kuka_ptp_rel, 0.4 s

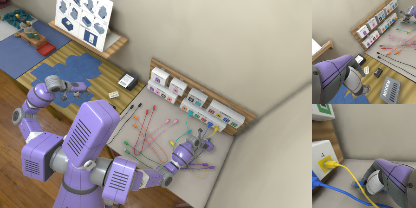R joints 47 37 17 73 -10 -67 104, 516 -660 14, 58 -21 -79, -35 -94 0, 2, tips 16 33 125, 18 59 127, 7 43 71, -10 40 63. L joints 84 59 -22 122 82 -94 15, 458 220 263, 0 -1 -100, -82 57 -1, 15, tips 15 -25 124, 15 -68 125, 6 -43 75, -10 -40 67. Torso joints 387. Base. Camera -33 -281 1251, 51 5 -86, 27 -96 10

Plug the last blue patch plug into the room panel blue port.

R: PTP_REL {A1 0.09, A2 0.03, A3 -0.01, A4 -0.05, A5 0.02, A6 -0.02, A7 -0.04}
R: GRIP(0.0)
R: SET_middle({middle_x 0.0, middle_y 0.1, middle_z -4.8})
R: SET_ring({ring_x 0.0, ring_y 1.0, ring_z -4.5})
L: GRIP(15.7)
